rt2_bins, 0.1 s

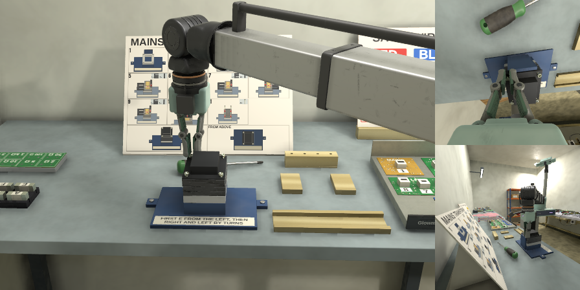R 674 -582 104, 0 0 -100, -99 11 0, 7. Base. Camera 566 285 505, 6 -91 -41, -100 -6 -2

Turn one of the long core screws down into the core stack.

0 130 128 128 128 128 172 208 128 128 128
